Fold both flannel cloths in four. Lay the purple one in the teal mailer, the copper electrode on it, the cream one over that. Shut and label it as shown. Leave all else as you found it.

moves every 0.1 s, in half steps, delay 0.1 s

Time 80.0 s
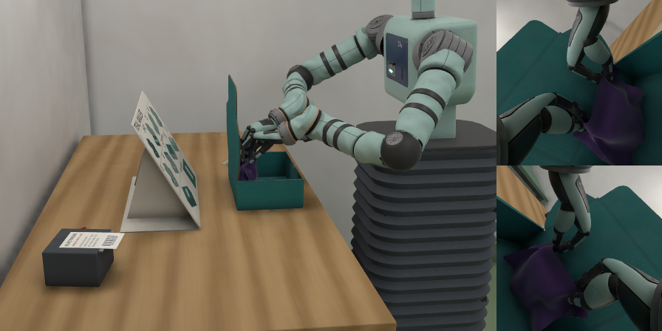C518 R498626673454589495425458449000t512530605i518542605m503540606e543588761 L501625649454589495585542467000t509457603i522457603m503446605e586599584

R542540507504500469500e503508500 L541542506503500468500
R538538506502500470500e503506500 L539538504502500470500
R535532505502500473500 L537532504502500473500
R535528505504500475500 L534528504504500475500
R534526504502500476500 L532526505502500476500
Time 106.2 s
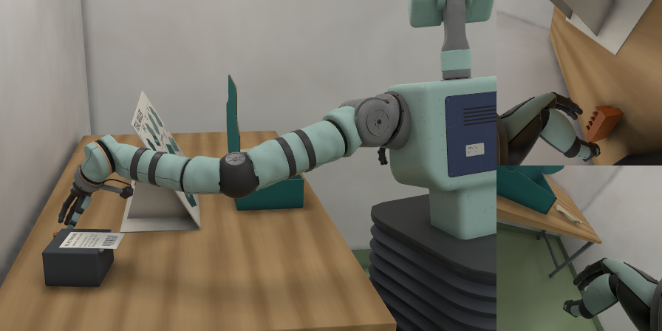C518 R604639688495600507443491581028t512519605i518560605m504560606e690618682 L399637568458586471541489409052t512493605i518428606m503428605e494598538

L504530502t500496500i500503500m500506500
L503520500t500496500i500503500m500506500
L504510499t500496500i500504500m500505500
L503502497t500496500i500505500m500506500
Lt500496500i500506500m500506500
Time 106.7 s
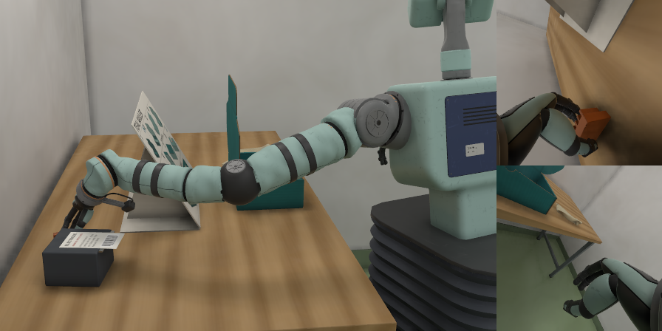C518 R604639688495600507443491581028t512519605i518560605m504560606e690618682 L399645568458586471541489409039t513487605i518432606m503437606e495602539

Lt500496500i500506500m500506500
L503496500t500496500i500507500m500506500
Lt500496500i500507500m500501500
Lt500495500i500507500m500500499
L503490497t500500499i500507500
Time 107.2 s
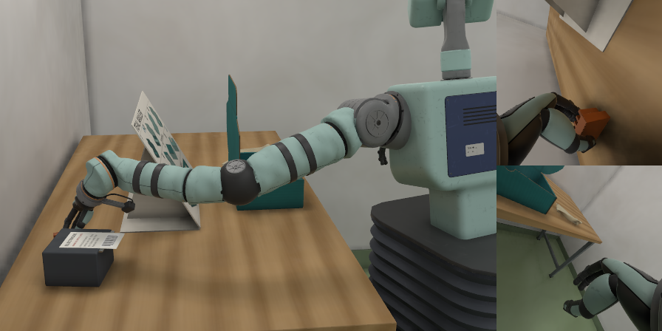C518 R604639688495600507443491581028t512519605i518560605m504560606e690618682 L399645568458586471541489409027t513482605i518442606m503442606e495602539

L504480499t500495499i500505499m500505499
L503468500t501482495i499514495m500509498
L503454500t503469489i499520491m501512496
L503454500t503465485i499522490m501512495
L506468500t503465485i499522490m501512495
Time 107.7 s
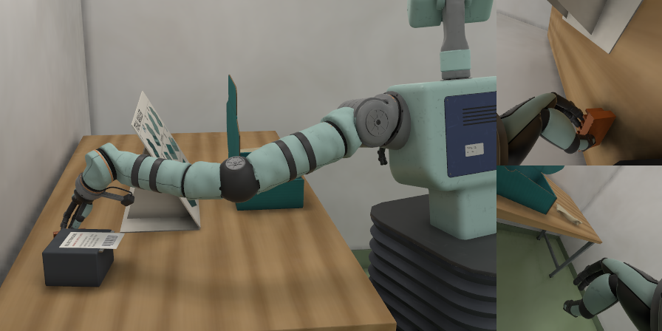C518 R603639688495600507443491581028t512519605i518560605m504560606e690618682 L399640568458586471541489409022t514481604i518446605m503445605e495599538

hold
Li493519492m500514494
Lt505467485m500516493
L510492502500498500500
L527492505500496500500
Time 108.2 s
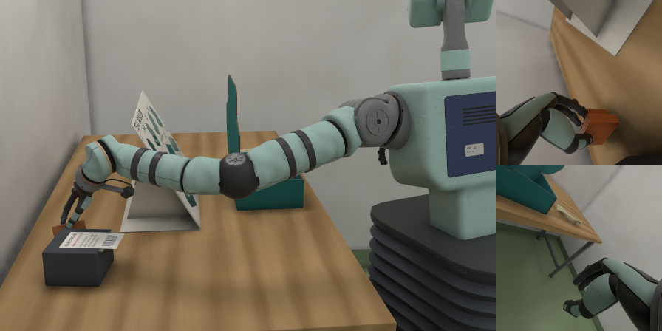C518 R604639688495600507443491581028t512519605i518560605m504560606e690618682 L399637568458586471541490409018t511478604i525450604m504443606e495598537

L545494510503494500500t508468486i492519491
L563496515504492502500
L574496515504490502500
L577496515507488502500t506466485m499512495
L579496514508486503500
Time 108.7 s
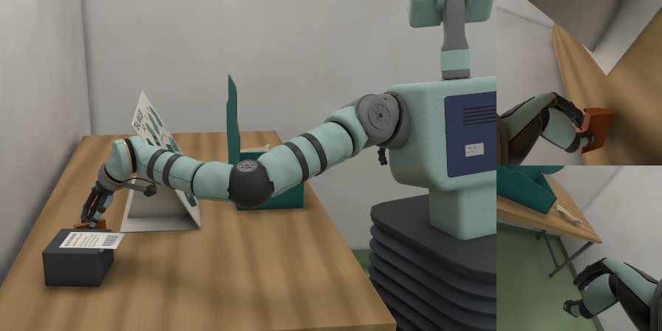C518 R604639688495600507443491581028t512519605i518560605m504560606e690618682 L410637571459586471546492412018t515479604i517447605m505447605e502599525

L579496511510486505500e542526463
L577496510511486503500t500466485m501508497
L577496510511484503500
L569496507510486505500t498466485
L554496505507490504500
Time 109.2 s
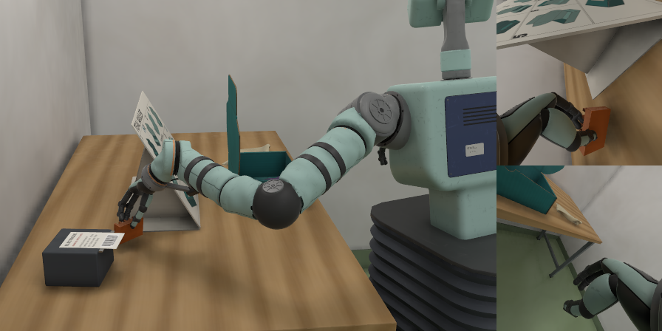C518 R604639688495600507443491581028t512519605i518560605m504560606e690618682 L433637575459587473559502419017t519478604i516447605m503449604e514605514

L534496504504494502500
L515496502503496500500t497466485
L506494500
hold
hold
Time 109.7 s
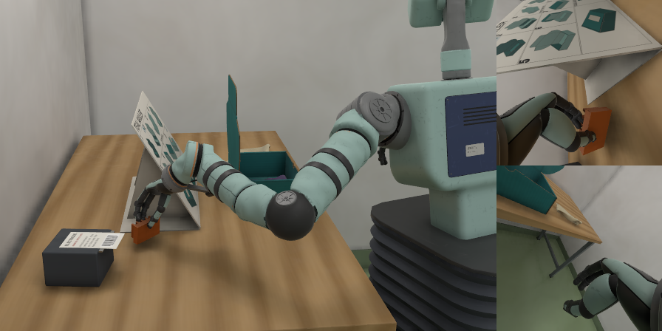C518 R604639688495600507443491581028t512519605i518560605m504560606e690618682 L441638576459588474563507423018t516478604i516447605m503448605e519609512

R504496499 L504494499t499467485m501510495
R504490499 L504496499
R503482500e499494490 Le500496503
R501474499501500501500e501486483 Le501492504
R503470497e502476485 Le503490506
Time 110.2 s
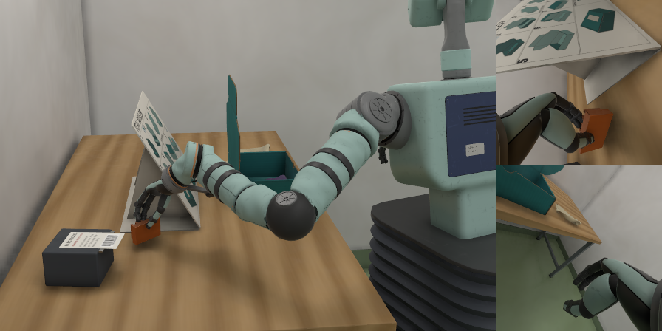C518 R604637688495600507443491581028t512519605i518560605m504560606e690617682 L441638576459588474563507423018t513478604i516447605m504447605e519609512

R504468496e502472485 L504496499e503490506
R504462499e502468485 Le504486507
R503460500e501464483 Le505484506
R503462500e501462483 Le507484507
R503460500e501462483 Le507482507
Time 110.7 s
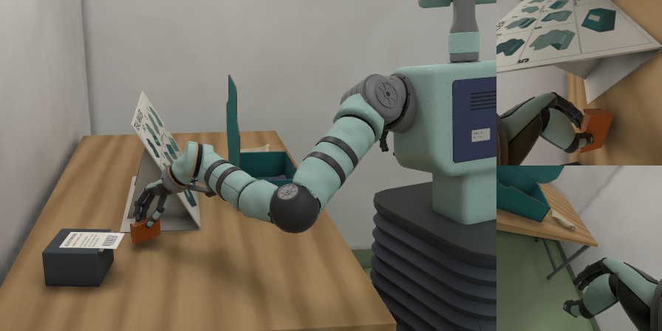C518 R604627688494600508443490581028t512519605i518560605m504560606e690608677 L441638576459588474563507423018t512478604i516447605m504446605e521605514

R503460500e499464484 Le507482507
R503464497e500468486 Li500521491m500513494e507484507
R504468499e499472487 Le507484507
R503472500e498478489 L504492499e505486506
R503478500e496484490 Lt504467485i493515493m500516493e504488504
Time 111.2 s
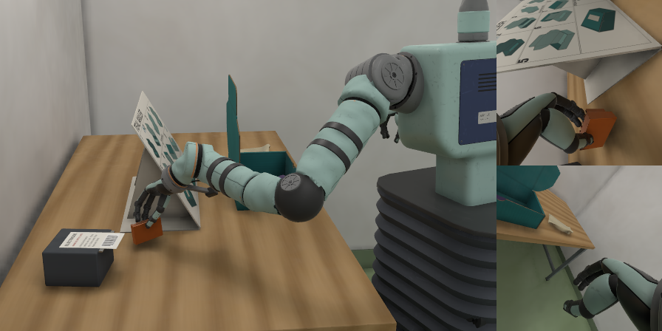C518 R604617687494600508443491581028t512519605i518560605m504560606e691599673 L441638576459588474563507423018t510478604i524450605m504444606e523601515

R503484500e497490491 Lt510467485i491518492m500510497e501490504
R503490500500500500500e496498493 L504492502
Re496504496 Lt512467485i497524490m500507499
hold
hold
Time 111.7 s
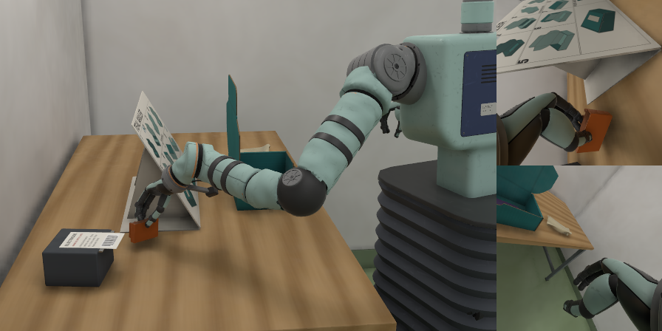C518 R604614688495600507443491581028t512519605i518560605m504560606e690597671 L441638576459588474563507423012t511475604i514445606m503454603e524599516

Lt504469485i500527488m501506497
hold
L504494496503500503500
L507500493510500510500
L512506492518500516500
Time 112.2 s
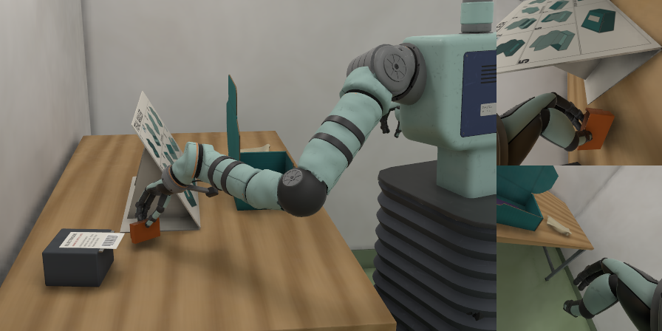C518 R603614688495600507443491581028t512519605i518560605m504560606e690597671 L441638575459587475563508423012t512474604i517445606m504453604e525599516

L515506489522500521500
L515504486523500525500
L515500486525500526500
L516498488526500525500
L516498488526500525500
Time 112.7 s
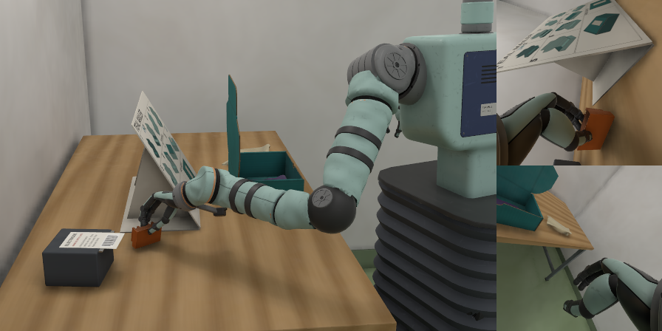C518 R604614688495600508443491581028t512519605i518560605m504560606e690597671 L443640573444582490560532427012t512474604i517445606m504453604e539607514

L515500486525500526500
L513500488525500526500
L515500489525500523500
L515500489522500521500
L510498493514500515500
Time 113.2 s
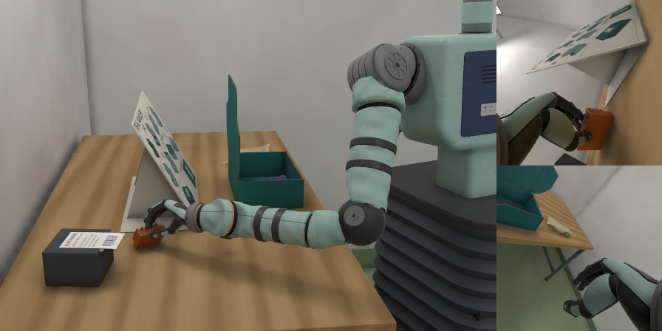C518 R604614688495600507443491581028t512519605i518560605m504560606e690597671 L446641570424565510547565440012t512474604i517446606m504453604e553615519

L506496497507500507500
hold
hold
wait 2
L503494497t503482494i500515495m500504498
L504494496t500498500i500501500m500501500
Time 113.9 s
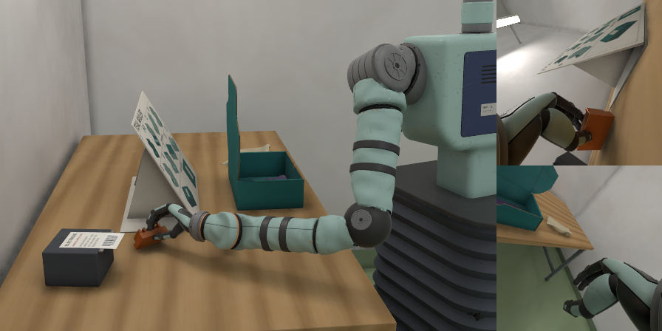C518 R604614688495600507443491581028t512519605i518560605m504560606e690597671 L446642570420559515542572444012t512474604i517446606m504453604e556617521

L506492495t500501500i500499500m500499500
L509492495t499501500i499498500m500498500
L509492495t499501499i500497500m500497500
L507492493t500501499i500496500m500497500
L507490493t500506499i500490499m500490500
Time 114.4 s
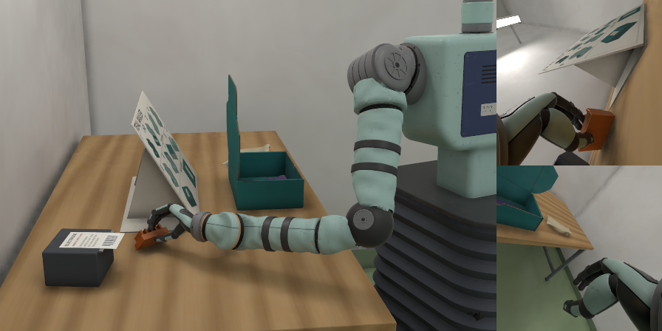C518 R604614688495600507443491581028t512519605i518560605m504560606e690597671 L447641569420559515543571444017t512478604i517446606m504451604e557616520

L507492493499500499500t500512500i500484499m500485501
L504494496496500493500t500516500i500481498m500484501
L500492500492500486500t501519500i500484499m499482501
L496490501487500474500t501519499i500489500m499483500
L494488503481502465500t501509500
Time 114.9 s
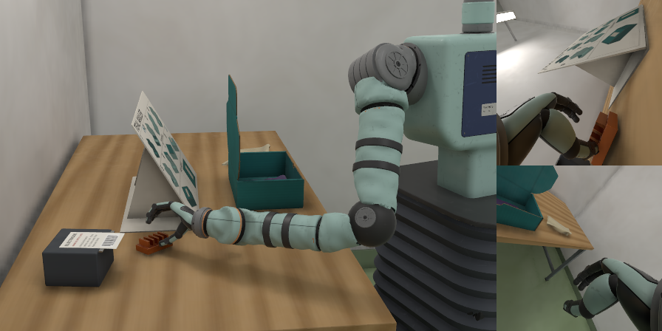C518 R604614688494600508443491581028t512519605i518560605m504560606e690597671 L448640568423562513545568443047t512492604i517428605m504435605e556614517

L496486504479502462500t500501501
L496486504479500460500t500496501
L494486503479500460500
L496486504477502461500
L494486503477502461500
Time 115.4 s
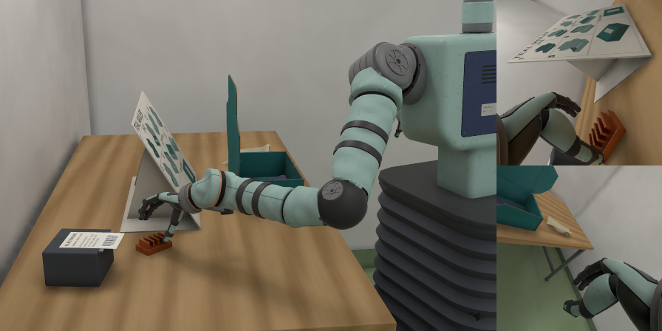C518 R604614688495600508443491581028t512519605i518560605m504560606e690597671 L447639569451587498564534432068t513501605i517420605m503420605e539599506

L494488503480500461500e421432503
L497488503484500468500
L497490503489500480500
L500492500495500488500
hold
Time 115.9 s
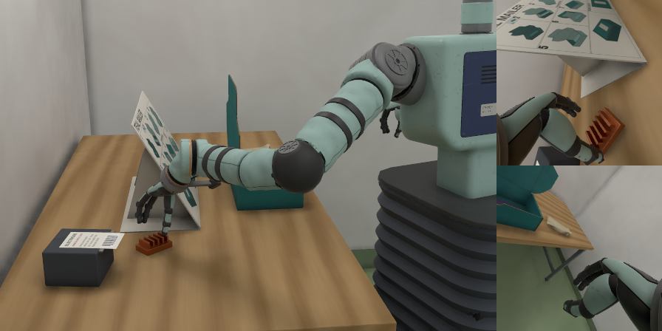C518 R604614688495600507443491581028t512519605i518560605m504560606e690597671 L446637569480596482570501428067t513501605i517420605m503420605e520583506

hold
hold
hold
hold
L500496500
hold
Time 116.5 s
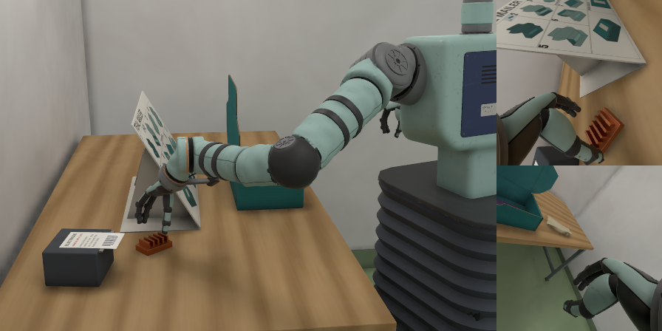C518 R604614688495600507443491581028t512519605i518560605m504560606e690597671 L446637569482597482570500428067t513501605i517420605m503420605e519582507

hold
L503496500
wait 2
L503506497504502496500
L500516494510502490500
L499524496513502488500
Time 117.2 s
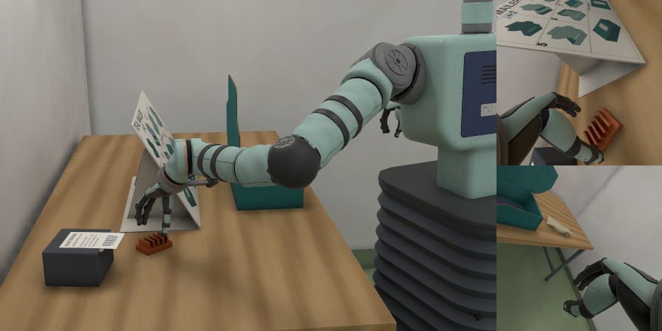C518 R604614688495600507443491581028t512519605i518560605m504560606e690597671 L446638569483597483569500428067t513501605i517420605m503420605e519582507

L499528496515502486500
L499528496510502490500
L501524499
L504518499
L504512499
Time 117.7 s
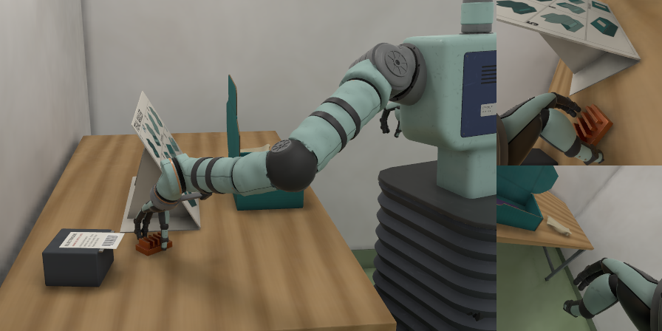C518 R604614688495600508443491581028t512519605i518560605m504560606e690597671 L446647569492599493568500427067t513501605i517420605m503420605e518584509

hold
L501498499
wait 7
Lt500497499i500506500m500505500
hold
Lt500496500m500505500
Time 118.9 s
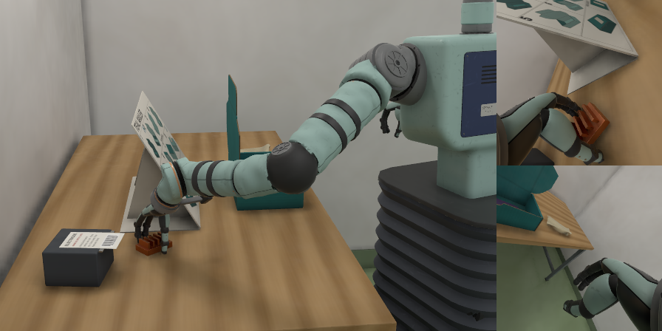C518 R604614688495600508443491581028t512519605i518560605m504560606e690597671 L446649569492599493568500427066t513500605i517421605m503421605e519585509

Lt500494500i500505500m500505500
Lt500494500i500506500m500505500
Lm500505500
Lt500495500i501505500m500505500
Lt500495500i501505500m500505500
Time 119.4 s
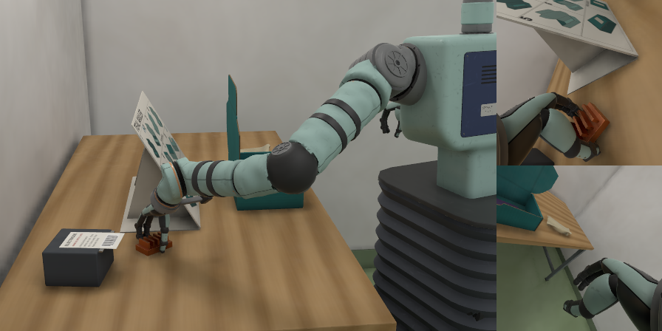C518 R604614688495600508443491581028t512519605i518560605m504560606e690597671 L446649569492599493568500427050t513493604i517430605m503429605e519585509

Lt500495500i500505500m500505500
Lt500496500i500505500m500505500
Lt499500500i499500500m500499500
Lt500487499i500508499m500503499
Lt502474494i499516497m500508498
Lt503465489i500523494m500512497
hold
Lt503466488i499525493m501514496
hold
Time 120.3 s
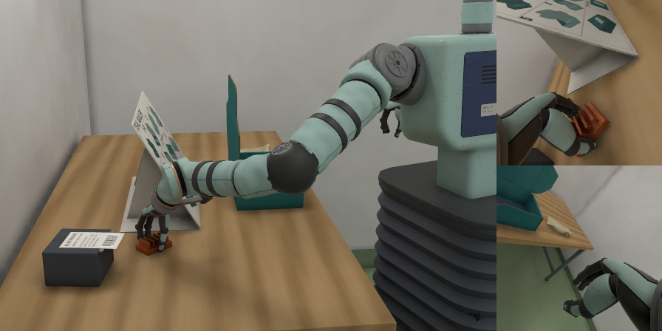C518 R604614688495600508443491581028t512519605i518560605m504560606e690597671 L446649569492599493568500427038t513486604i518435605m504435605e519585509

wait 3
L504488499
L504474499
L501452499
L503432500
L504434502
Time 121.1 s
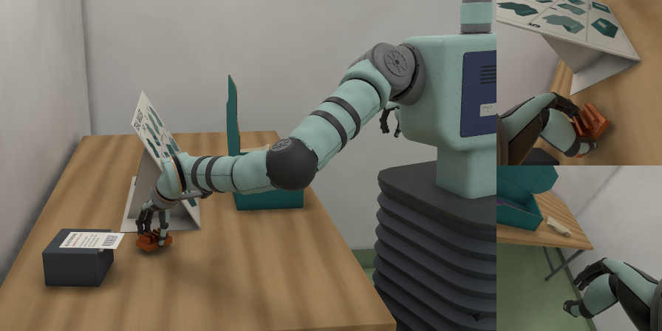C518 R603614688495600508443491581028t512519605i518560605m504560606e690597671 L446644568492599493568500427038t513486604i517435605m504435605e518582508

L503462500
hold
hold
hold
hold
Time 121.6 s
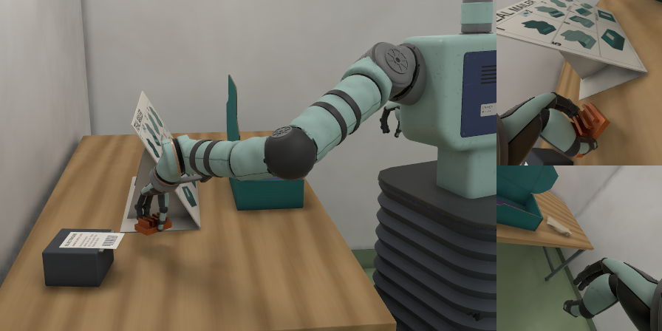C518 R604614688495600508443491581028t512519605i518560605m504560606e690597671 L446637569492599493568500427038t513486604i517435605m504435605e518577506

L524490508501506499500
L546488517501512499500
L567488525501518499500
L585488533503524497500
L594486536503528497500e523496481
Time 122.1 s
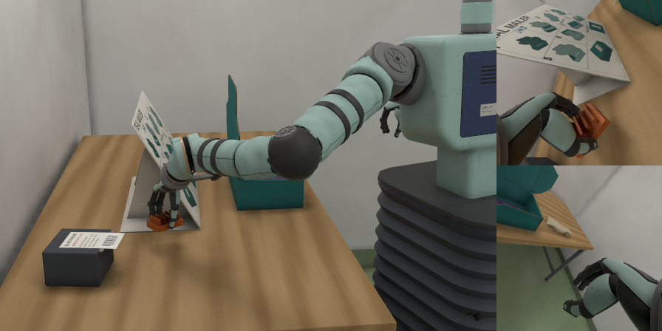C518 R604614688495600508443491581028t512519605i518560605m504560606e690597671 L454636572492600494561500421038t513486604i517435605m504435605e520577503

L594486536502528496500e517496486
L593484539503528494500e513494488
L592482540503530494500t502465489m500513497
L591480539502532493500
L591476541502530493500
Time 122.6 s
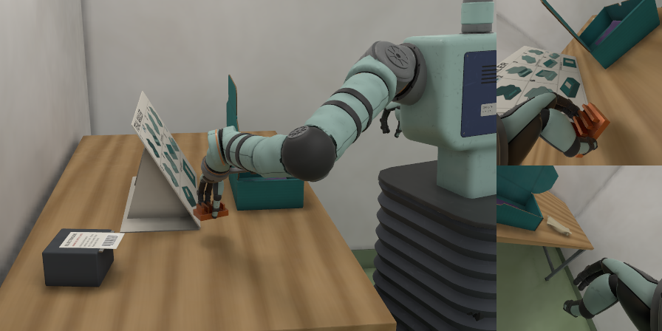C518 R604614688495600507443491581028t512519605i518560605m504560606e690597671 L477633582494600497541500409038t513486604i517435605m504435605e525575499

L589476543503528494500
L585474547503526494500
L577468556502518496500e471508527
L569464565500510497500
L558464571
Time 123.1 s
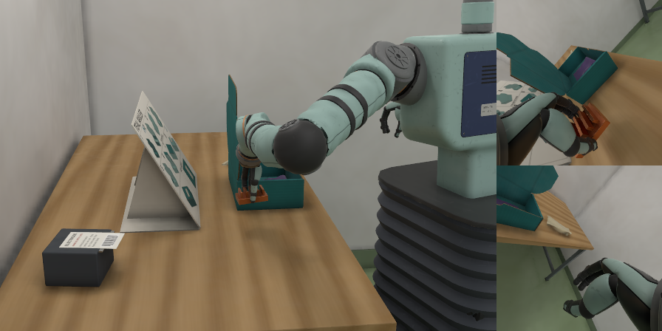C518 R604614688495600508443491581028t512519605i518560605m504560606e690597671 L501628594498600500516500401038t513487605i517436605m503436605e521574502

L551466578500502500500
L534474586501498504500e440530586
L518480593501492507500e445540603
L511484597500490508500e451542614
L507488598500490508500e465544620
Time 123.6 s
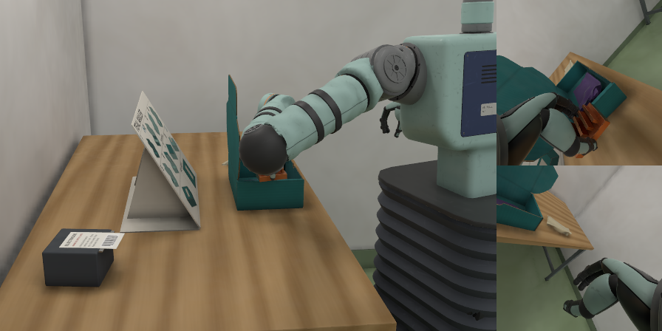C518 R604614688495600508443491581028t512519605i518560605m504560606e690597671 L513622619495600499516500401038t513487605i517436605m503436605e505581523

L504494598500490508500e480546620
L501500598500488508500
L499502596500488508500
L499504596500490508500
L500514588500492506500
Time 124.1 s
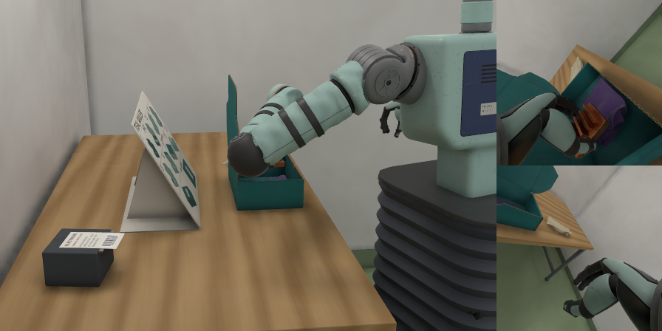C518 R604614688495600508443491581028t512519605i518560605m504560606e690597671 L513622643488599496526500403038t513487605i517436605m503436605e500593556

L500524576500494506500
L500526552
L499524528
L501512510
hold
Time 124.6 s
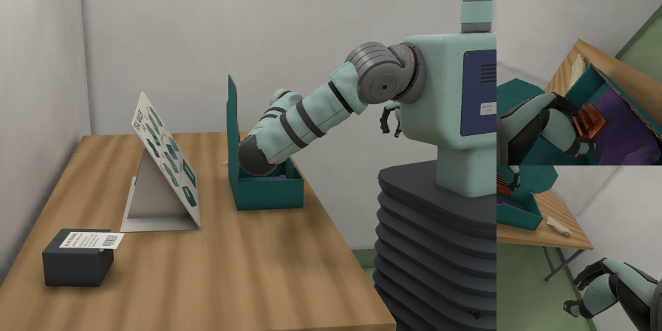C518 R604614688495600507443491581028t512519605i518560605m504560606e690597671 L512629663483598494531500405038t513487605i517436605m503436605e505599574

L501496499
hold
L501498499
L501514499501498499500
L500532500502498496500
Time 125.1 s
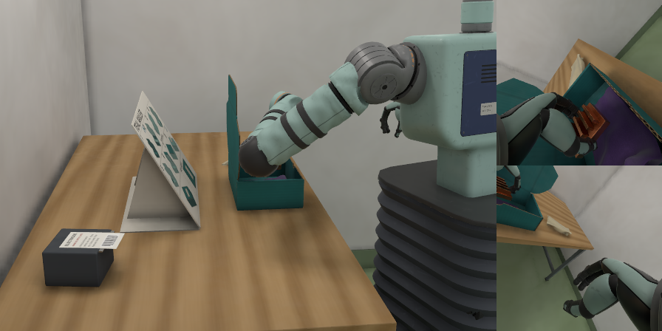C518 R604614688495600507443491581028t512519605i518560605m504560606e690597671 L512631664483598495531500405038t513487605i517436605m503436605e505599574

L500544500502500496500
L500548500502500496500
L501538499t502464488i501523494m500512497
L503526497
L503516497
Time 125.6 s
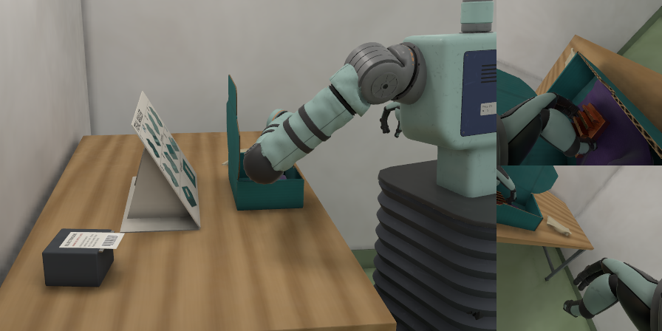C518 R604614688495600507443491581028t512519605i518560605m504560606e690597671 L512644665487599496532500405038t512487605i517436605m503436605e508603572

L501510499
L501502499
hold
Lt505465488i498522494m500513496
hold
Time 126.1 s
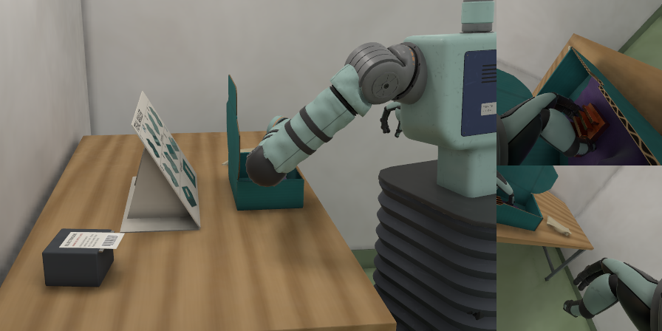C518 R604614688494600508443491581028t512519605i518560605m504560606e690597671 L512647665487599496532500405038t511487604i519436605m503435606e509604571

L501494499
hold
hold
hold
L501494499t506464488i499523494
hold
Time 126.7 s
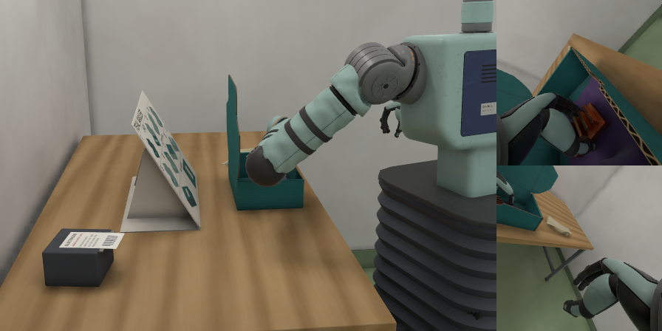C518 R604614688494600507443491581028t512519605i518560605m504560606e690597671 L512647665487599496532500405038t511487605i518436605m503435605e509604571

hold
hold
Lt503465489i499522494m500511497
Rt500494500i500505500m500505500 L501498499t501483497i500511498m500506499
Rt500490500i500510500m500510500 Lt500501500i501500500m501500500
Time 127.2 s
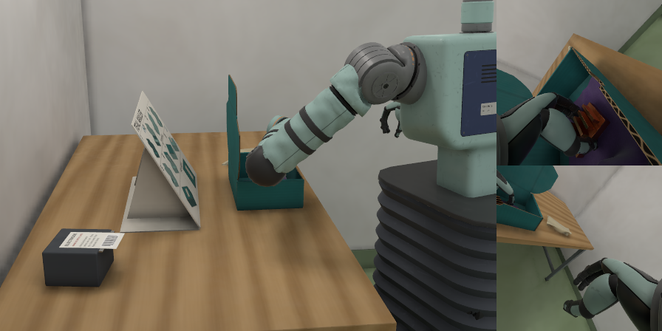C518 R604614688494600507443491581028t512519605i518560605m504560606e690597671 L512647665487599496532500405038t513487605i518436605m503436605e509604571

Ri500509500 Li500499500m500499500
Lt500501500i500498500m500498500
Rm500502499 Lt500501500i500498500m500498500
L501496499t500502500i500497500m500497500
Lt500508499i500492500m500492500
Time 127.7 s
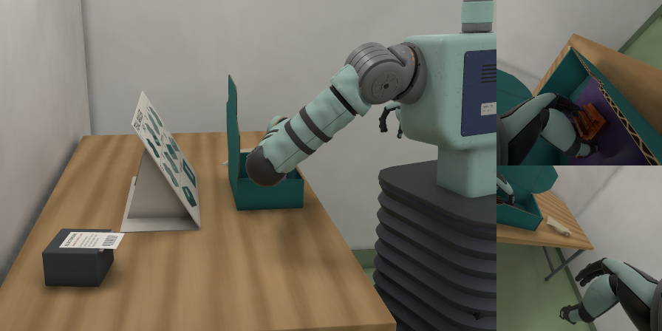C518 R604614688494600507443491581047t512509605i518569605m504570605e690597671 L512647665487599496532500405044t513490605i518433605m503433606e509604571

Li500491500m500491500
Lt500505500i500495500m500494500
hold
L501490499t500499501
L501480499t500499500
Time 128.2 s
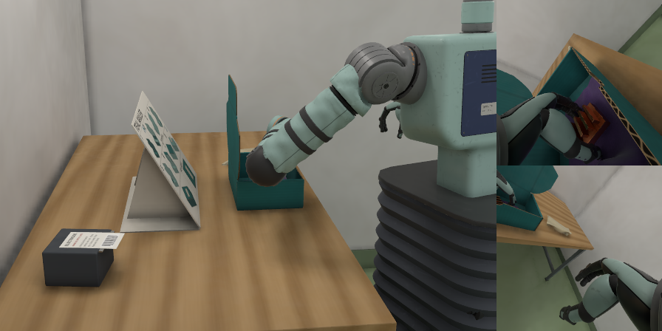C518 R604614688494600507443491581048t512509605i518569605m504570605e690597671 L512647665487599496532500405059t513497605i518425606m503425606e509604572

L501466499
R504498499 L501452499
R523502504500504500500 L504438499500502500500
R546510509503512500500 L508424500500504500500
R566516515504516499500 L524422502500506500500
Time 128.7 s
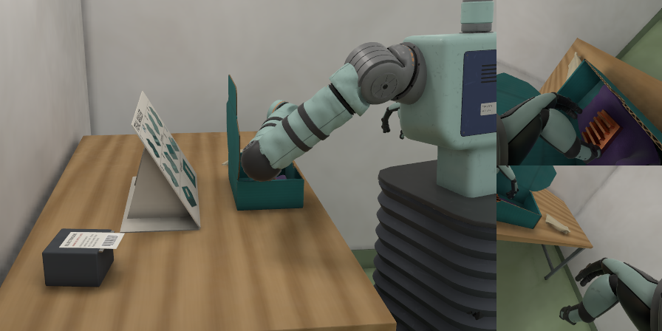C518 R607615689495600508445491583048t512509605i518569605m504570605e692597670 L512634665487599496531500405058t513496604i518425606m503425606e507601572

R580518518504520499500 L544430506500510500500
R583520518507520499500 L566446515501512499500
R576520517506518497500 L587468523504514499500
R570518517504516499500 L598482526506516497500
R567516516504516499500 L600486525504516496500
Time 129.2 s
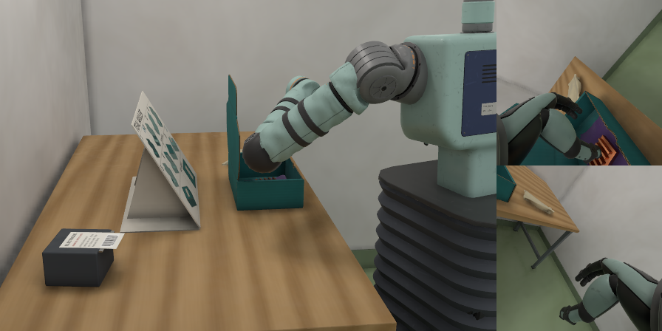C518 R628621694497599513460487591048t512509605i518569605m504570605e710595662 L529620669487599500520503402058t513496604i518425606m503425606e507599581

R558514515504516499500e542480477 L601488526506516497500
R542510510504512499500 L601494529506518497500
R527504505 L598500532504520496500
R513500502501502499500 L596504533504520496500
R507500499 L595508534506520497500
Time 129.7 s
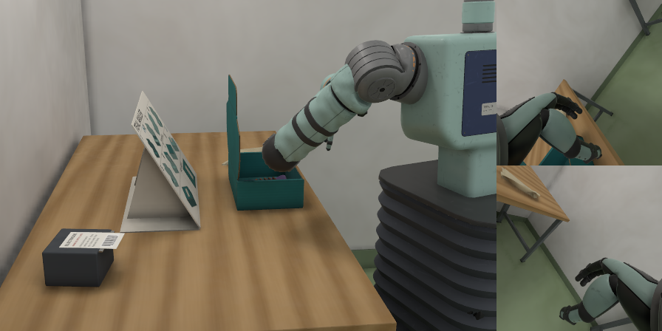C518 R640624697499599516469484594048t512509605i518569605m504570605e721590655 L558619678490599506503507400058t513496604i518425606m503425606e518603595

R504500499500502500500 L595508534506520497500
R504498499 L596508533504520496500
R504498499500502500500 L596508533506518495500e545494545
R504498499 L595508534507518496500
R504498499501502499500 L595508534507520496500
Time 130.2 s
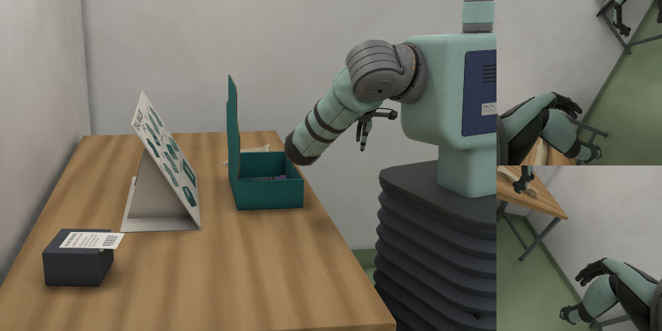C518 R642625698500599516471484594048t512509605i518569605m504570605e723590655 L585623688494599512485511402058t513496604i518425606m503425606e532604609

R504498499 L595508534504520496500
R504498499 L595508534504520496500
R504498499501502501500 L581506528507518496500
R504498499 L560504520504514496500
L535502511503508497500
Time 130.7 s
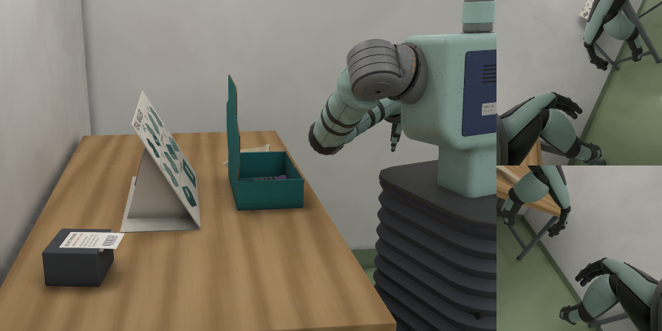C518 R643625698500599517472484595048t512509605i518569605m504570605e723589654 L609625697499599516469515406058t513496604i518425606m503425606e548600620

L511498503
hold
hold
hold
R500496497
hold
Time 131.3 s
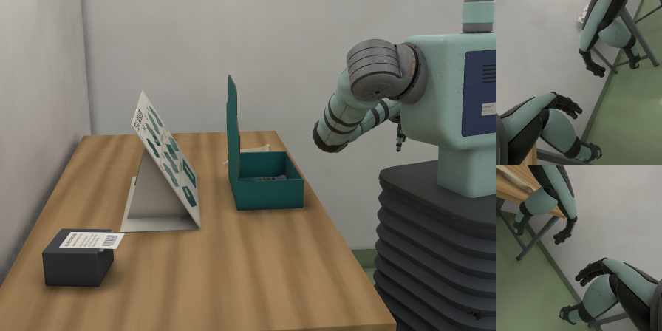C518 R644625698500598517472483595048t512509605i518569605m504570605e724589654 L614626699500598517466516407058t513496604i518425606m503425606e551599621

R497496497 L496500496
hold
hold
R499496496
hold
hold
